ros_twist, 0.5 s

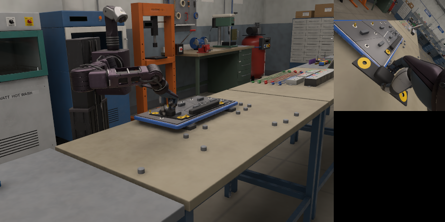R 375 -296 115, 0 -1 -100, 47 88 -1, 26, tips 13 21 104, 20 60 105, 5 60 105, -8 35 48, -18 34 44. Base. Camera 611 -1561 468, -18 95 -26, 98 18 -3

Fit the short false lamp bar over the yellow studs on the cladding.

twist: {linear: {x: -0.061, y: 0.187, z: -0.001}, angular: {x: 0.01, y: 0.00, z: 0.92}}
gripper: {position: 0.011}
thumb: {thumb_x: 0.000, thumb_y: 0.000, thumb_z: 0.000}
index: {index_x: 0.000, index_y: 0.000, index_z: 0.000}
middle: {middle_x: 0.000, middle_y: 0.000, middle_z: 0.000}
ring: {ring_x: 0.000, ring_y: 0.000, ring_z: 0.000}
little: {little_x: 0.000, little_y: 0.000, little_z: 0.000}
cmd_vel: {linear: {x: 0.000, y: 0.000}, angular: {z: 0.000}}
